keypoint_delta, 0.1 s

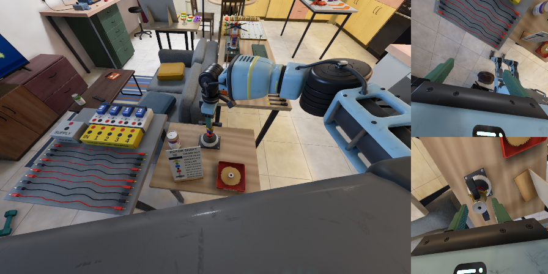R 22 469 420, 0 100 -1, -28 -1 -96, 54. L -458 142 64, 0 100 0, 99 0 16, 110. Base. Head -9 55. Camera 652, 0 82 57, 100 0 0

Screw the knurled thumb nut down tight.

R500493500496500501504500499 L500500500 B500500500
